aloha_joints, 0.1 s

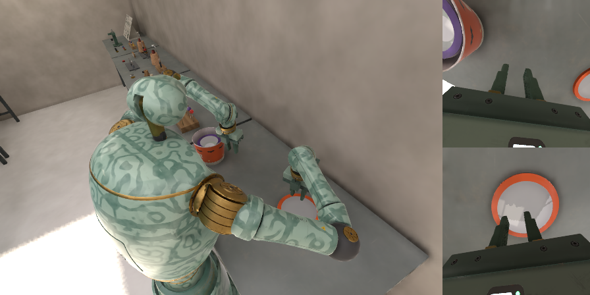R joints 60 52 -57 115 107 -120 91, 456 -251 839, 4 1 -100, 8 -100 0, 30. L joints 118 24 -111 114 117 -86 120, 444 79 917, 10 3 -99, 13 -99 -1, 30. Torso joints 261. Base. Camera -130 -527 1621, 50 59 -63, 69 -71 -12
[2.051, 0.423, -1.945, 1.995, 2.045, -1.493, 2.096, 0.27, 1.049, 0.900, -0.994, 2.014, 1.871, -2.102, 1.588, 0.27, 0.261, 0.000, 0.000, 0.000]

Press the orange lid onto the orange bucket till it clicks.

[1.999, 0.267, -1.928, 1.880, 2.044, -1.470, 2.106, 0.27, 0.965, 1.017, -0.930, 1.980, 1.835, -2.011, 1.415, 0.27, 0.261, 0.000, 0.000, 0.000]
